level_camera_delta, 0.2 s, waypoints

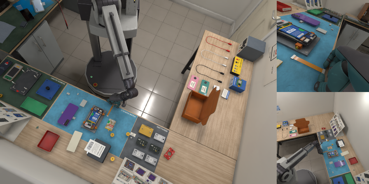R -55 1273 432, -11 94 -32, -92 3 40, 6, tips 17 30 104, 18 65 104, 6 36 86, -9 31 78, -18 32 70. Base. Camera 1272, 10 91 40, 99 -11 0

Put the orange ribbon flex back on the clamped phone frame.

R500504500500500500498t501504499i501496499m500500499r500500499l501500500 B500500500
